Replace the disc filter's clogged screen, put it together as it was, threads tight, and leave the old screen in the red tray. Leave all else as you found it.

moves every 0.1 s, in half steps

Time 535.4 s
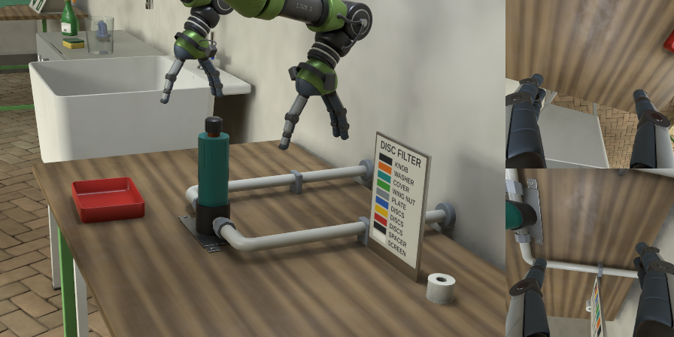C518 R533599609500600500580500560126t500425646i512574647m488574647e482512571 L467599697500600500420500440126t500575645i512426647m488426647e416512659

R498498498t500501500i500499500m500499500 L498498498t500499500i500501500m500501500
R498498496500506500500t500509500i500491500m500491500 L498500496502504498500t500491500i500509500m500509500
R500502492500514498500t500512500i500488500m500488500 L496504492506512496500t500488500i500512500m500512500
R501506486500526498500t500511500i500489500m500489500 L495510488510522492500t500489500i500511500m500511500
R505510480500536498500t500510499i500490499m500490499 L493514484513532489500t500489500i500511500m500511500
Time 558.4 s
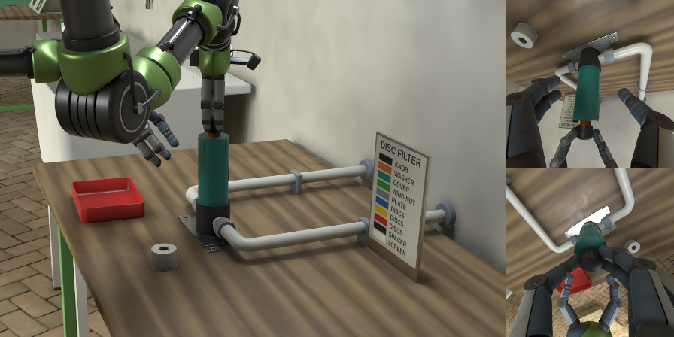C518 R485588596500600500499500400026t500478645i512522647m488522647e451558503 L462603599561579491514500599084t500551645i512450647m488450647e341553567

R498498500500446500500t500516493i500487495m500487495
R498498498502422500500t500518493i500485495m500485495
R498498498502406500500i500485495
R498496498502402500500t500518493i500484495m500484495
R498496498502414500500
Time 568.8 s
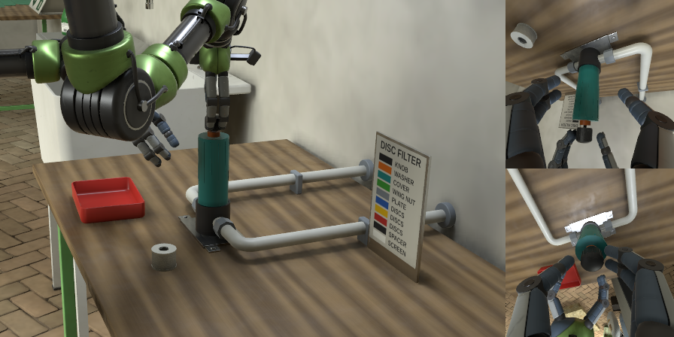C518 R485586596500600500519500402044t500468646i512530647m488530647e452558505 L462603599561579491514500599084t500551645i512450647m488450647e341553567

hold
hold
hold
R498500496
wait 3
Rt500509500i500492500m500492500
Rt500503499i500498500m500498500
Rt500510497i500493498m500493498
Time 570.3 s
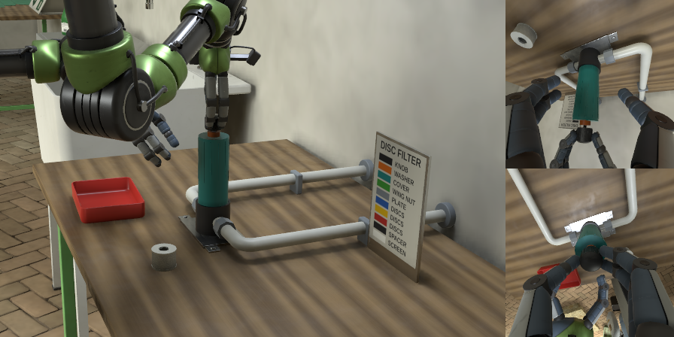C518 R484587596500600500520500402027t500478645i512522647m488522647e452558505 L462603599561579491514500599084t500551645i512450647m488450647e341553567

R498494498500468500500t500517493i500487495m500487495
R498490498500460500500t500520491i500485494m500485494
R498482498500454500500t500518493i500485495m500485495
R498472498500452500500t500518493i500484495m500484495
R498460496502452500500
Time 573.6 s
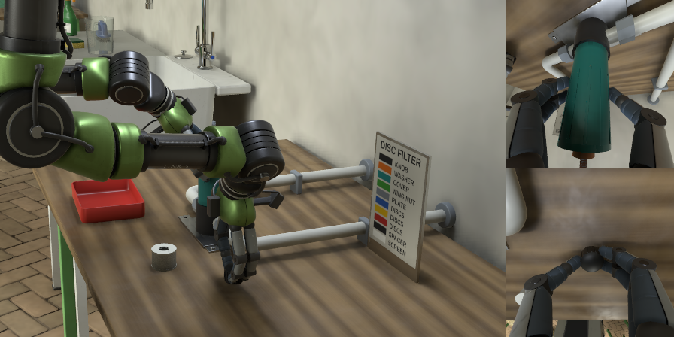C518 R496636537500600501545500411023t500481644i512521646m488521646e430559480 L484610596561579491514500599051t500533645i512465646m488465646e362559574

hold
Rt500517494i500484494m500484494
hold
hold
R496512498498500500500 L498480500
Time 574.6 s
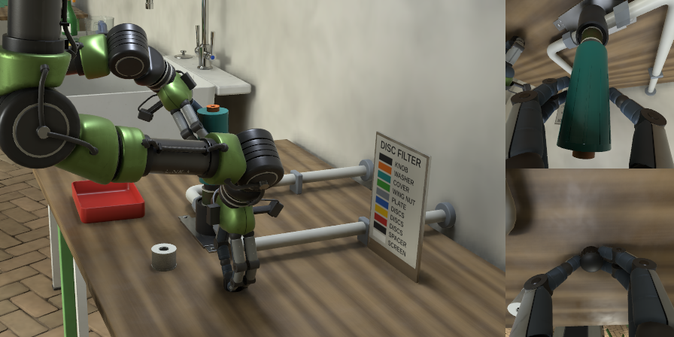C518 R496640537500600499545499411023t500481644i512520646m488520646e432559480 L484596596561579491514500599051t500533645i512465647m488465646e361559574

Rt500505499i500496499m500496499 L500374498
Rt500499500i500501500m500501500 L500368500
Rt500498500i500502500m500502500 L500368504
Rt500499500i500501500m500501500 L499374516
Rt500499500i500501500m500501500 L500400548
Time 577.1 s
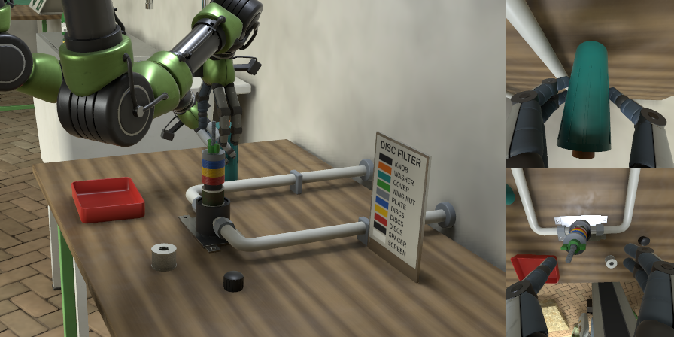C518 R486590588500600499545499411100t500441645i512558646m488558646e452559501 L487622657560579516474500597051t500533644i512465647m488465647e389559583

hold
R502498502
hold
hold
hold
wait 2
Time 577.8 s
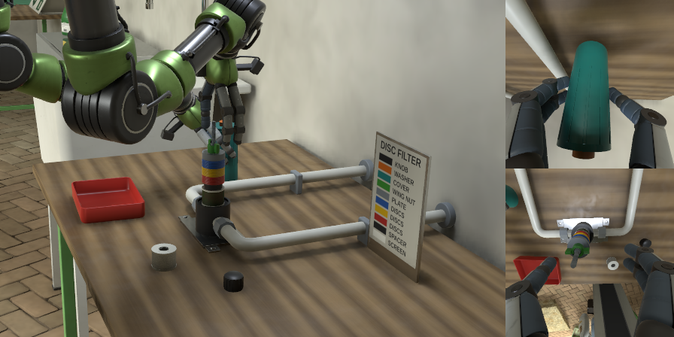C518 R487591590500600500545500411100t500441645i512558646m488558646e453558503 L487622657560579516474500597051t500533644i512465647m488465647e389559583

L500496498
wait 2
R487504479 L500510498498500502500
R476510461 L500520498496500504500
R481522445 L500522498
R497528440 L498516498
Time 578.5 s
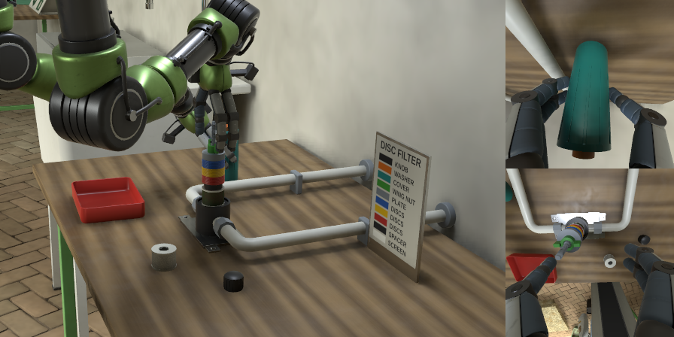C518 R484593584500600500545500411100t500441645i512558646m488558646e450559498 L488625657558580514474501597051t500533644i512465647m488465647e390559584

R508536454 L498508498
R511538473 Lt500485497i500515497m500514497
R511528485 Lt500495499i500505499m500505499
R513514487 L500500500500498500500t500501500i500499500m500499500
R519504483 Lt500501500i500498500m500498500
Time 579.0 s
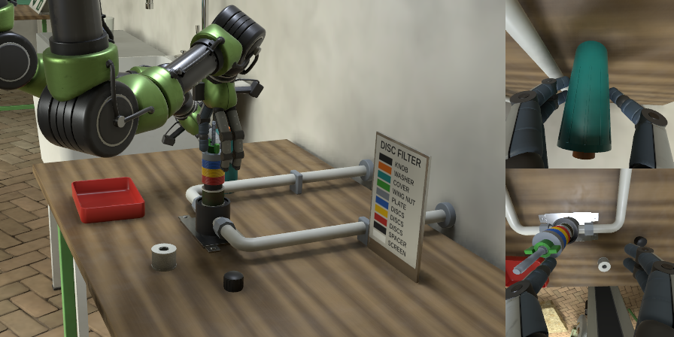C518 R487599578500600500545500411100t500441645i512558646m488558646e447560493 L488625657558580515474501597054t500535645i512463647m488464646e391559584

R527500483 L500500498500500500500i500499500m500499500
R538498490 Lt500501500i500499500m500499500
R544498504 L496500498t500507500i500494500m500494500
R543498526 L478500493t500515500i500488500m500488500
R534496544 L455498488i500490500m500490500
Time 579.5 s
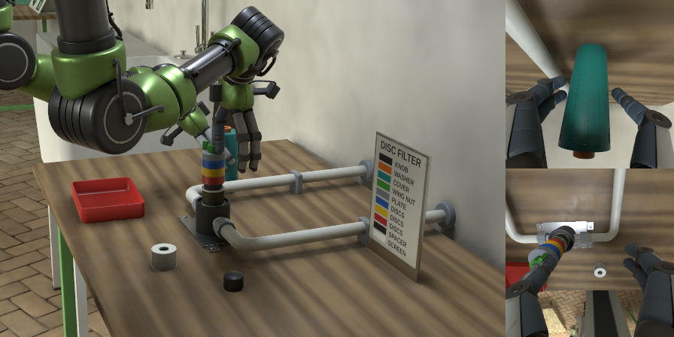C518 R495599579499600500546500411098t500443646i512558646m488558646e450559496 L486626656558580514474501597072t500545645i512456647m488456647e390559584

R509496556t500499500 L433494483t500508501
R481496553t500497500 L419486480t500494501i500505500m500505500
R454496534 L406476467500502500500t500494501i500505500m500505500
R441496513t500496499 L403468451500504500500t500495500m500505500
R443498483 L424470422500512502500t500499500i500501500m500501500
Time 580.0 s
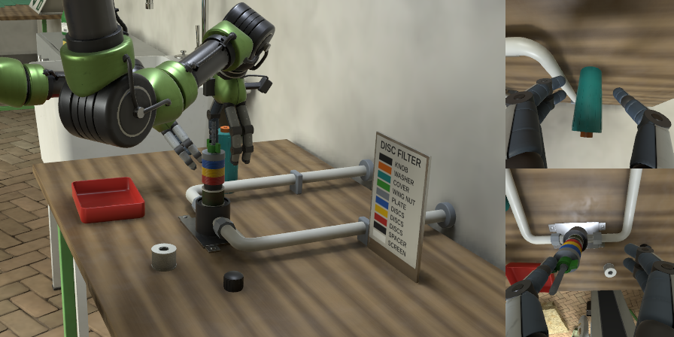C518 R490598587500600500545500411099t500441646i512558646m488558646e452559500 L468622649558580513476501597069t500544646i512457647m488458647e375560574

R456498458t500497499 L453478394500520504500t500493499i500505500m500505500
R485500443 L476484377500528506500t500498500i500503500m500502500
R511500441 L490488370500530506500t500492499i500506499m500506499
R538500456 L493490368500530506500t500501500i500501500m500501500
R553498477t500503501 L495492368500530506500m500499500
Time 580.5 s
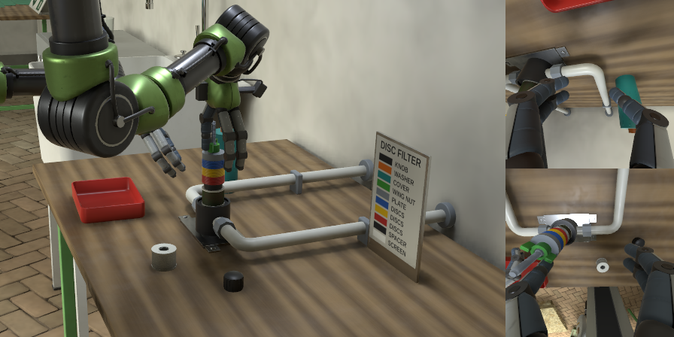C518 R489599577499600500545500411104t500437644i512558646m488558646e448560493 L463619623556583503495500600060t500538645i512461646m488462646e359558565

R557498509t500504501 L494492368500530506500i500498500
R554496537t500505501 L494492374500528504500i500499500
R527500557t500502501 L497494396500524504500
R497498560 L498494422498518502500
R466498546 L496496452
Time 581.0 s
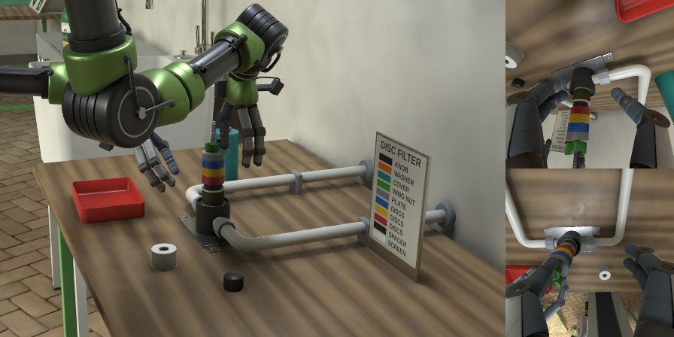C518 R496598585499600499545500411096t500444646i512558646m488558646e453559500 L463617600553585494512499599064t500541645i512460647m488460646e348555569

R445496525t500497499 L497496476498506500500
R440496495t500496499 L496498490
R446496469t500496499
R471498447
R497500440
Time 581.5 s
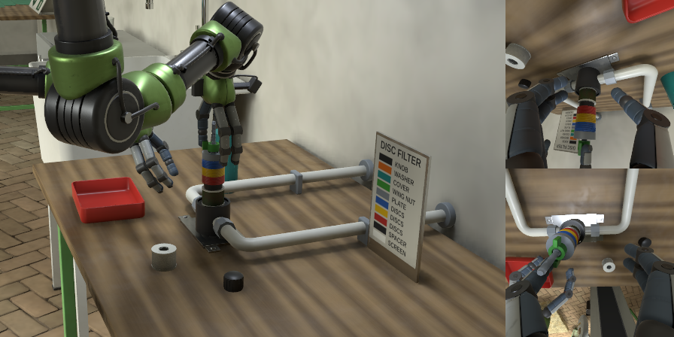C518 R486598582500600500545500411102t500439645i512558646m488558646e449559496 L462617598553585492514500599064t500541645i512460647m488460646e347555570

R526500449
R546500466
R556498495t500503500
R555496523t500503500
R538498548
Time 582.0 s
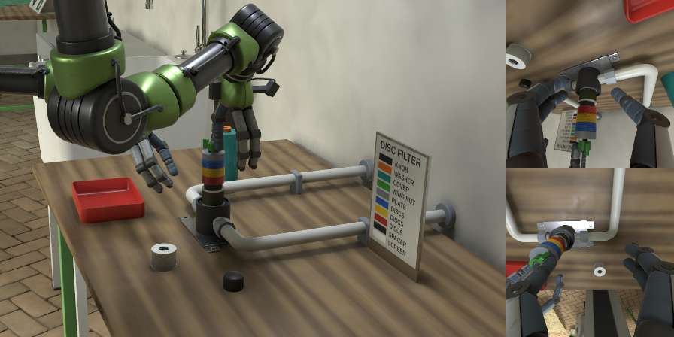C518 R494598578500600500546500411099t500441645i512558646m488558646e450559496 L462617598553585493514500599064t500541645i512460647m488460646e347555570

R513498559
R479498553
R454496538t500498500
R440496509t500497500
R441496483
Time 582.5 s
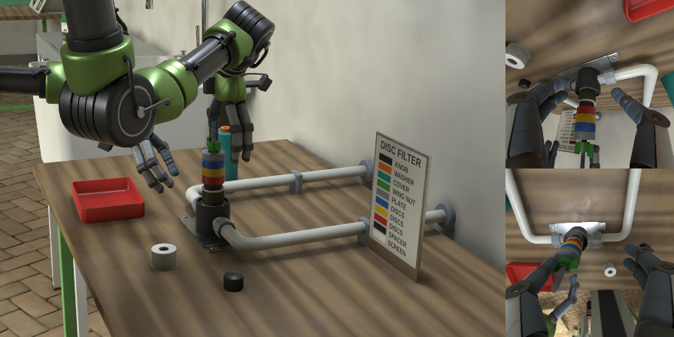C518 R490598587500600500545500411099t500442646i512558646m488558646e452559501 L462617598553585492514500599064t500541645i512460647m488460646e347555570

R460498456t500497500
R483500443
R513500443
R538498454
R553498481t500503500
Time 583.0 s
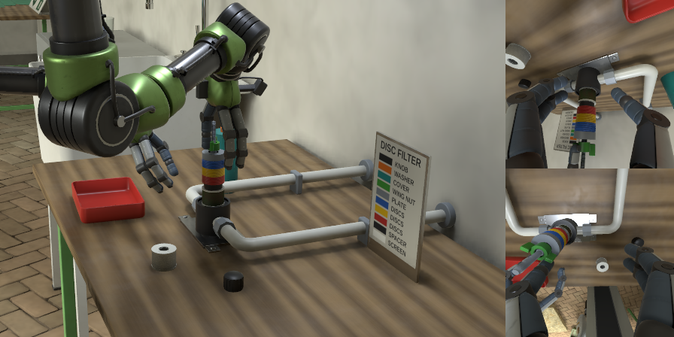C518 R489598577499600500545500411103t500438645i512558646m488558646e448560493 L462617598553585492514500599064t500541645i512460647m488460646e347555570

R556498505t500504501
R549498528t500503501
R530500535
R520496535
R516492535
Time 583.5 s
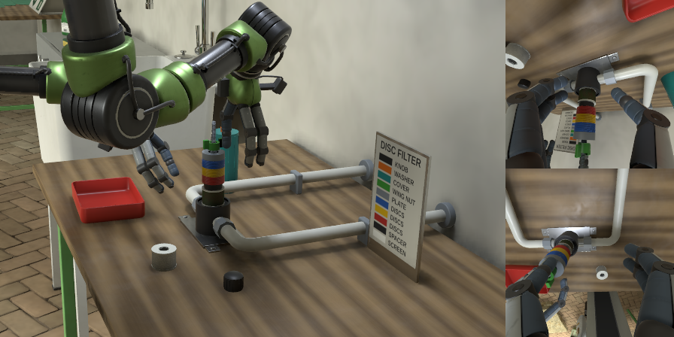C518 R498597583500600499545500411099t500441646i512558646m488558646e453559500 L462617599553585492514500599064t500541645i512460647m488460646e347555570

R496492540t500500499
R470496550t500502499i500495500m500495500
R448504547498506506500t500511499i500487500m500487500
R440508537495512512500t500512500
R443510525495514514500t500508500i500496500m500496500
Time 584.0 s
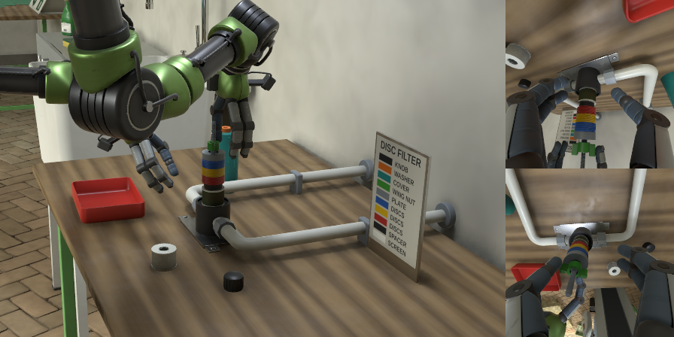C518 R490598592496600498541500409079t500451645i512547646m488547646e455558505 L462617598553585492514500599064t500541645i512460647m488460646e347555570

R455510514495512514500t500506500i500495500m500495500
R474508509497512514500
R492508504495514518500t500505500i500495500m500495500
R504512504493516522500t500505500
R510516505493520528500t500514499i500490500m500490500
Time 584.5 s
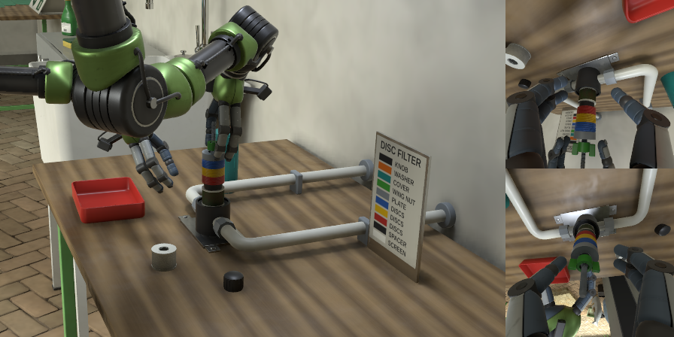C518 R486600594482598494532500405068t500458645i512542646m488543646e456557507 L462617598553585493514500599064t500541645i512460647m488460646e347555570

R508520506491522530500t500504500i500496500m500497500
R508522506492524532500t500510499i500491499m500491499
R506526506492524532500t500497501i500501500m500500501
R504534504493524530500i500501500m500501500
R498544502495522528500
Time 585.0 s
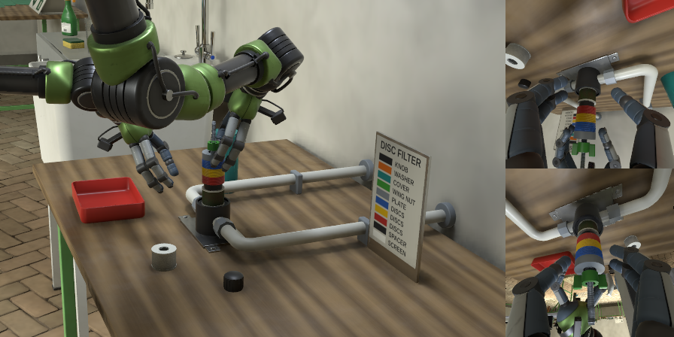C518 R487606595458591494515500401058t500462646i512537646m488538647e461555512 L462617598553585492514500599064t500541645i512460647m488460646e347555570

R494554500497522526500m500501500
R492552498499518522500
R492542498499514516500
R494526498500508510500
R494512498500504504500
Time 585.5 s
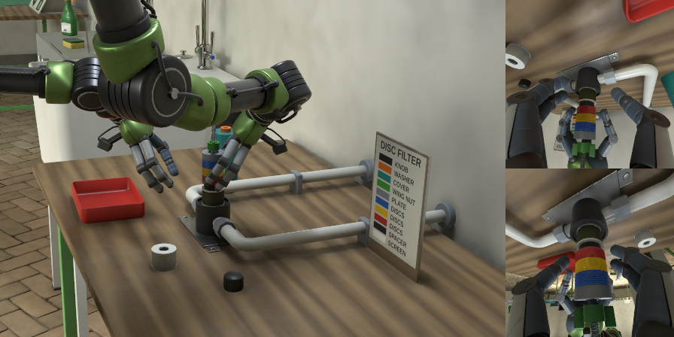C518 R486615596446584498504500400060t500461646i512538646m488538647e464554512 L462617598553585492514500599064t500541645i512460647m488460646e347555570

hold
R498500498
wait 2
Rt500509500i500492501m500492500
Rt500512500i500488501m500488500
Rt500508500i500492500m500492500
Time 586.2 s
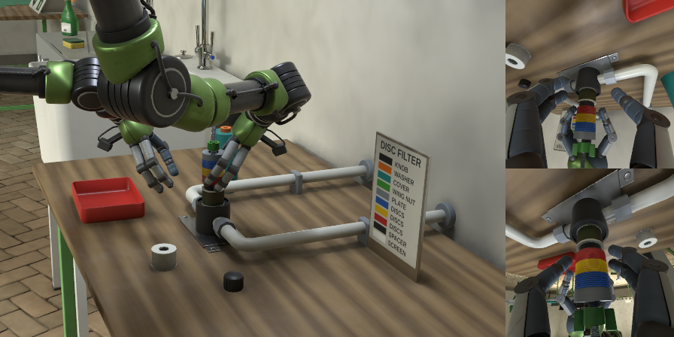C518 R486615596446584498503500400048t500468646i512533647m488533647e463554512 L462617598553585492514500599064t500541645i512460647m488460646e347555570

Rt500506498i500495499m500494499
Rt500503500i500496500m500497500
Rt500507498i500494499m500495499
R498494498t500514496i500488497m500489497
R498490498t500522492i500483495m500484495
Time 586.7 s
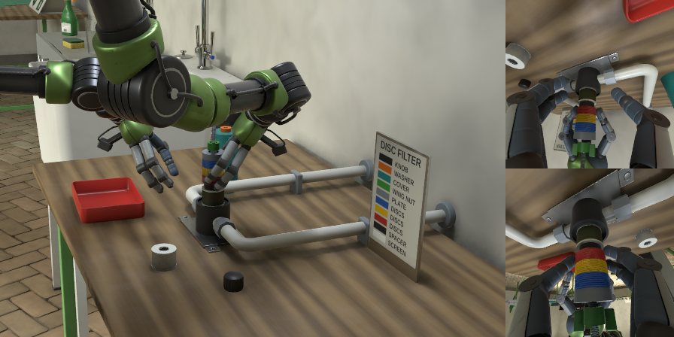C518 R486615596446584498503500400038t500472645i512528647m488528647e463555512 L462617598553585492514500599064t500541645i512460647m488460646e347555570

R498488498t500519494i500485496m500486496
R500490498t500517495
R500490498t500516495i500486496m500487497
R500490498
R500490500
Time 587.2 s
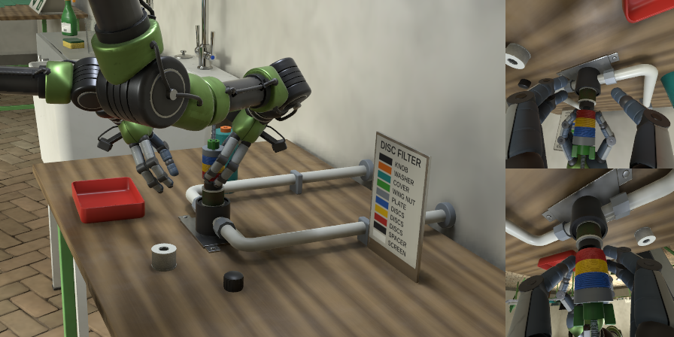C518 R486614595446584498503500400036t500474645i512527647m488527646e463555512 L462617598553585492514500599064t500541645i512460647m488460646e347555570

R500488498t500515496
R498472498m500488497
R498452498
R498432498
R500420500
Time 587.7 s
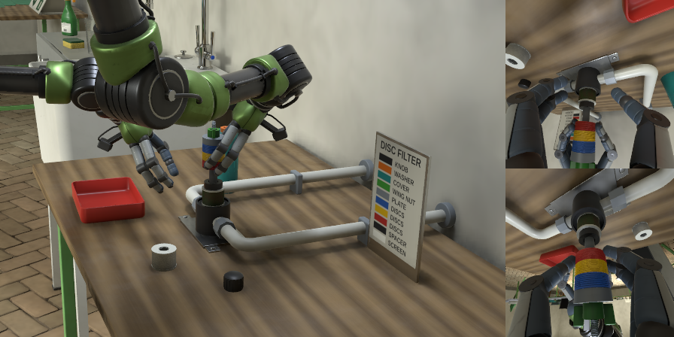C518 R486606595446584498503500400037t500474645i512527646m488527646e463555511 L462617598553585492514500599064t500541645i512460647m488460646e347555570

R500416498i500487497
R500414498
R498414498
R498412498
R502412498
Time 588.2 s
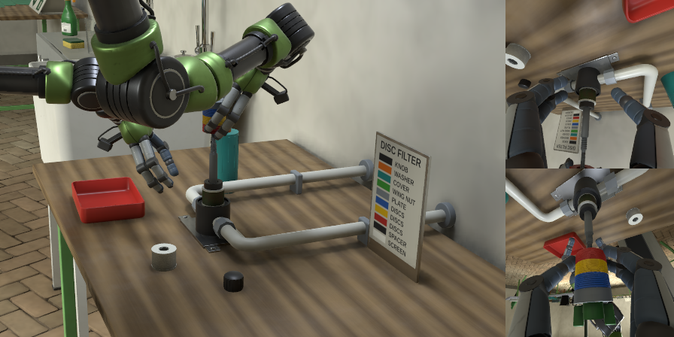C518 R486588595446584498503500400037t500474645i512527647m488527646e463555512 L462617598553585492514500599064t500541645i512460647m488460646e347555570

R508418496
R533436486500502500500
R559458475500504498500
R582476466
R594490461500504498500 L504500498t500499500i500501500m500501500
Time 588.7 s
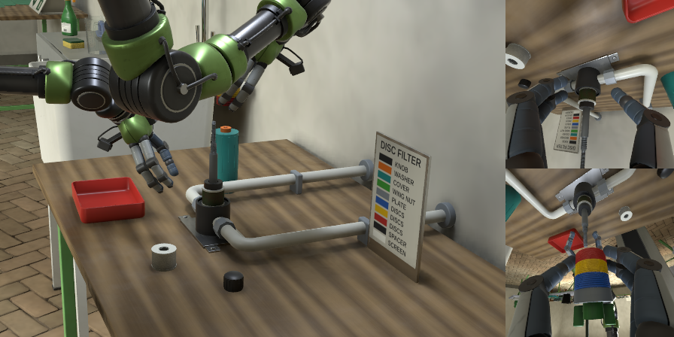C518 R494576592447585499502500400037t500474645i512527647m488527646e468553514 L462617598553585492514500599064t500541645i512460647m488460646e347555570

R598496461500504496500 L522504495
R598498461500506496500t500514496m500489497 L542510494
R598498461500506496500 L566516491
R598498461500506496500 L580518490
R598498461500504496500 L578516488
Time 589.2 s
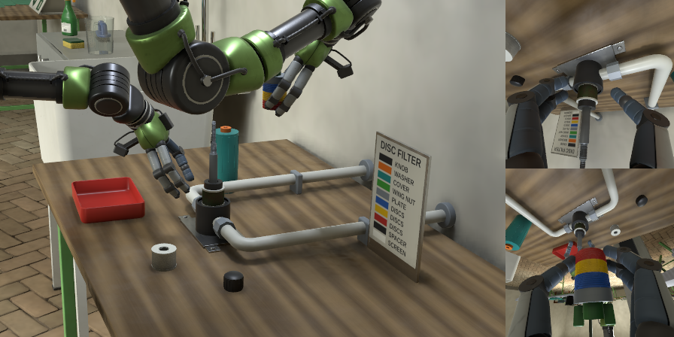C518 R516576584448586502498500400037t500473645i512527647m488527646e478549514 L472620597553585493514500599062t500540645i512461647m488461646e356558573

R596498463500504496500 L564512491
R583498468500504496500 L552510491
R565498473500504496500 L542508492
R537498482 L526504495
L512500497
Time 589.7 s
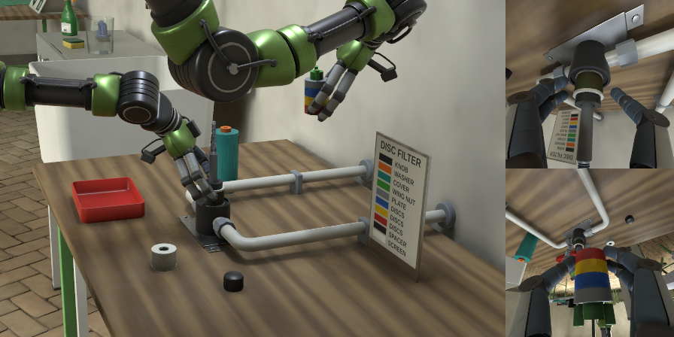C518 R532576578450586503495500400037t500474645i512527647m488527646e487545514 L483622596553585493514500599062t500540645i512461647m488461646e367559574

hold
hold
R498498500500500498500
hold
Lt500492500i500508500m500508500
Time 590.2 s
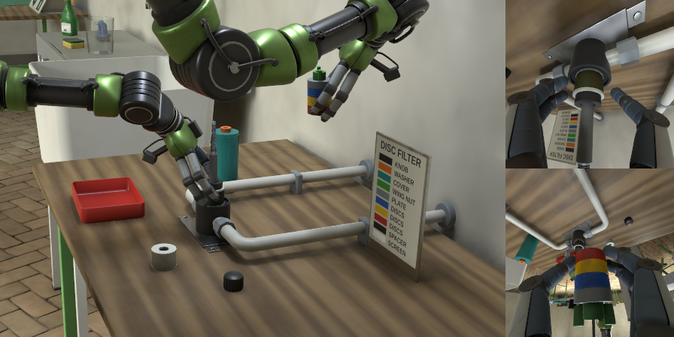C518 R533576578451587503495500400037t500474645i512527647m488527646e487545514 L484622596553585493514500599062t500540645i512461647m488461646e367560574

Lt500488500i500512500m500512500
Lt500488500i500512500m500512500
Lt500498500i500502500m500502500
Lt500491498i500507499m500507499
Lt500498500i500501500m500501500
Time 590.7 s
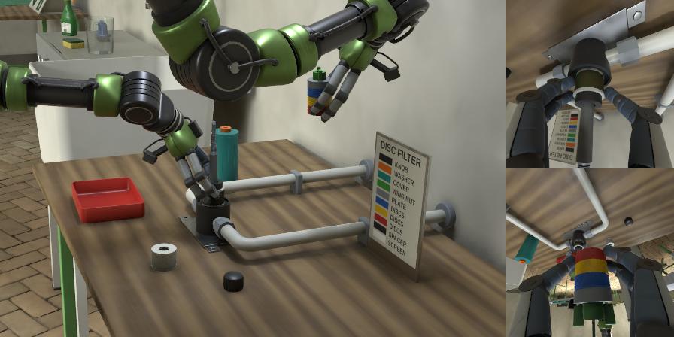C518 R533576578451587503495500400037t500474645i512527647m488527646e487545514 L484622596553585493514500599041t500529645i512471647m488471646e367560574

Lt500490498i500508499m500508499
Lt500484495i500514496m500513497
L498492498t500479492i500518495m500517495
L498480498t500481493i500516495m500515495
L498458500t500482494m500515496
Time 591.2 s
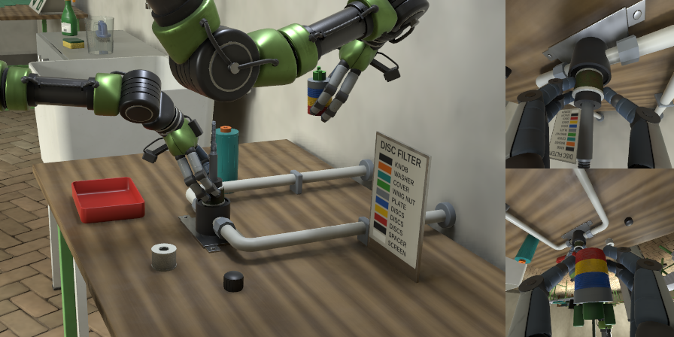C518 R533576578451587503495500400037t500474645i512527647m488527646e487545514 L484621596553585493514500599035t500525644i512473646m488474646e367560574

L498432500t500483495i500516496m500514496
L498406500t500484495
L498384498m500513496
L498370498
L498364498i500515496
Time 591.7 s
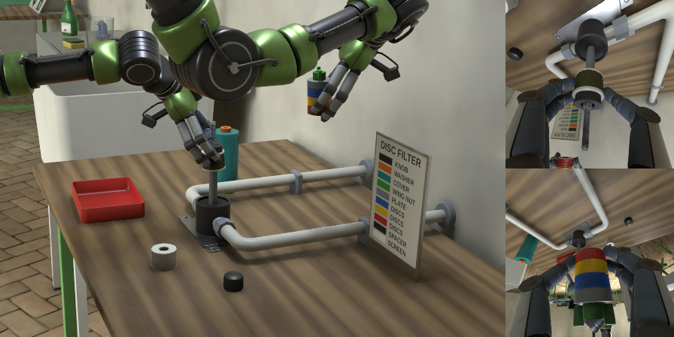C518 R533576578451587503495500400037t500474645i512527647m488527646e487545514 L484604596553585493514500599035t500526644i512473646m488474646e366559574

L498364500t500485496m500513497
L498364500
L482378509
L453402522
L422442540
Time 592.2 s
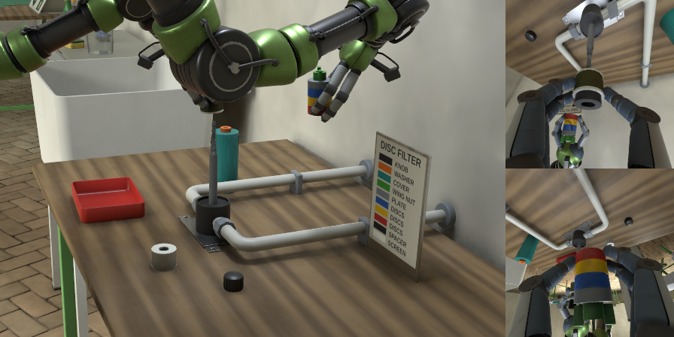C518 R533576578451587503495500400037t500474645i512527647m488527646e487545514 L482574597553585493514500599035t500526645i512473646m488474646e370560575

L398482551500498500500t500485496i500513497m500511497
L394516553500488500500t500486496
L404540547500474500500
L418556538500460502500
L426566534500454504500m500510497
